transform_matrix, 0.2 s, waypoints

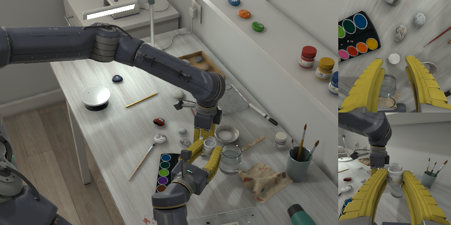R 627 -14 164, 81 58 0, 58 -81 0, 34. L 680 115 47, -1 0 -100, 68 73 -1, 55. Camera 128 -846 1168, 30 68 -67, 91 -41 -1
right matrix: 0.005 0.581 0.814 0.627 0.000 -0.814 0.581 -0.014 1.000 -0.003 -0.004 0.164; gripper: 0.034
left matrix: -0.729 0.685 -0.009 0.680 0.685 0.729 -0.001 0.115 0.006 -0.007 -1.000 0.047; gripper: 0.055

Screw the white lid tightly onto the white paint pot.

right matrix: 0.005 0.580 0.815 0.627 0.000 -0.815 0.580 -0.014 1.000 -0.002 -0.004 0.164; gripper: 0.024
left matrix: -0.729 0.685 -0.003 0.680 0.685 0.729 -0.002 0.115 0.000 -0.003 -1.000 0.030; gripper: 0.054
